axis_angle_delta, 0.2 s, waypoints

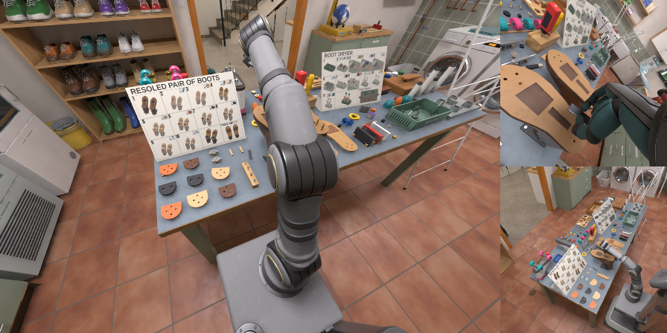R 434 -148 258, -3 6 -100, 0 -100 -6, 4, tips 14 27 91, 15 49 91, 5 38 54. Base. Head -22 50. Camera 11 128 553, 60 -24 -77, -37 -93 0

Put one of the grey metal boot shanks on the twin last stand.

position: 0.1 0.0 0.0; rotation: -0.95 -0.32 0.06 0.1; gripper: 0.0; thumb: 0.0 0.4 -0.2; index: 0.1 -0.3 -0.1; middle: 0.0 0.0 0.0
base: 0.8 -1.6 0.5
head: 0.0 -0.1
